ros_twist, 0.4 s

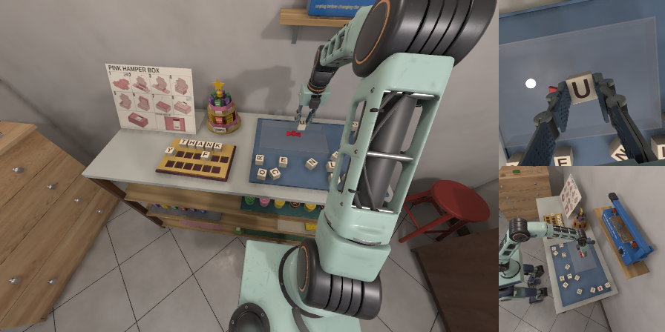R 625 -20 941, 18 1 -98, 10 -100 1, 33. Base. Camera -7 144 1431, 59 7 -81, 12 -99 0

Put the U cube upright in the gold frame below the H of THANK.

twist: {linear: {x: -0.088, y: 0.247, z: 0.001}, angular: {x: 0.01, y: 0.01, z: -0.06}}
gripper: {position: 0.027}
cmd_vel: {linear: {x: 0.000, y: 0.000}, angular: {z: 0.000}}
